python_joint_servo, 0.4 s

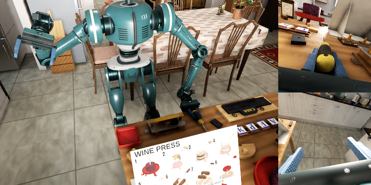R joints -1 60 50 132 -121 87 -5, 402 -468 474, 90 -17 -41, 3 -90 43, 110. L joints 25 47 -87 81 -76 -63 -37, 476 277 11, 100 -5 -4, -5 -100 1, 33. Torso joints 439. Base. Camera 1154 -261 816, -76 21 -61, 28 96 -1
right.servo_j([-0.023, 1.053, 0.875, 2.309, -2.108, 1.517, -0.093])
right.gripper.move(0.110)
left.servo_j([0.433, 0.812, -1.519, 1.416, -1.329, -1.106, -0.648])
left.gripper.move(0.033)
torso.move(0.439)
base.move(0.000, 0.000, 0.000)

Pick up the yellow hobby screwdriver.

right.servo_j([-0.023, 1.052, 0.876, 2.310, -2.107, 1.518, -0.094])
left.servo_j([0.443, 0.896, -1.493, 1.585, -1.264, -1.089, -0.760])
left.gripper.move(0.000)
